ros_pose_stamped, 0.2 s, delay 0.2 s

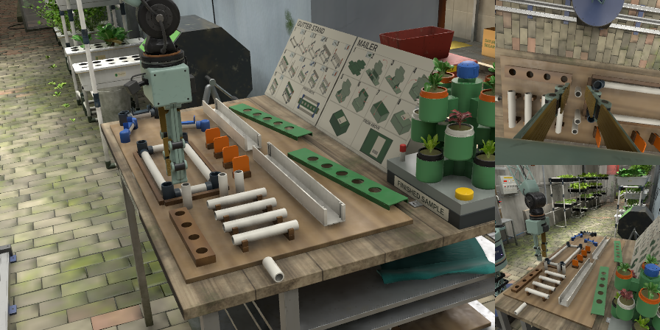R 708 -97 117, -1 0 -100, 0 100 0, 42. Base. Camera 476 -1287 628, 29 87 -39, 93 -35 -7
pose: {position: {x: 0.7081, y: -0.0975, z: 0.1173}, orientation: {x: -0.001, y: -1.000, z: 0.002, w: 0.005}}
gripper: {position: 0.0417}
base: {forward: 0.0000, left: 0.0000, turn_left: 0.000}

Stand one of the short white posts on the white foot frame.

pose: {position: {x: 0.7264, y: -0.0937, z: 0.0810}, orientation: {x: -0.001, y: -1.000, z: 0.001, w: 0.002}}
